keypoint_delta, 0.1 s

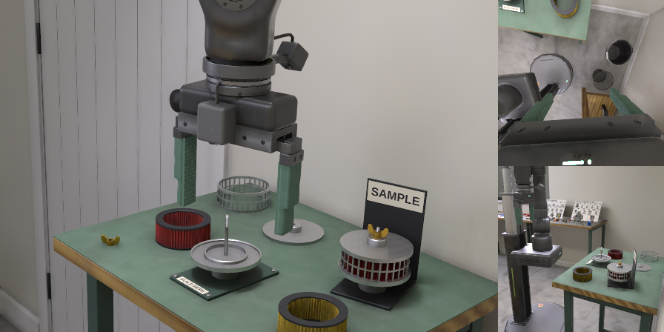R -3 295 753, 0 100 0, 83 0 -56, 110. Base. Camera 577, 1 32 95, 100 -4 0

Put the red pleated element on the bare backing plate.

R491514553501500500501500500
